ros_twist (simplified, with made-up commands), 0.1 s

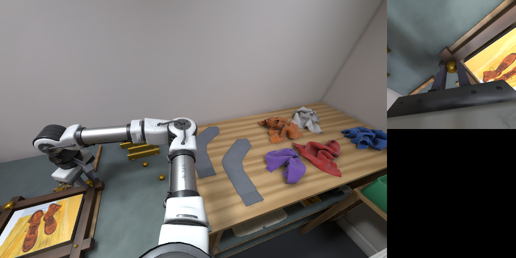R 655 272 921, 2 4 -100, -89 45 0, 25. Base. Camera 252 -25 1425, 74 -23 -64, -30 -96 0

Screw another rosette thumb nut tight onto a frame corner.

twist: {linear: {x: -0.012, y: -0.006, z: -0.024}, angular: {x: 0.00, y: 0.00, z: 0.00}}
gripper: {position: 0.000}
cmd_vel: {linear: {x: 0.000, y: 0.000}, angular: {z: 0.00}}
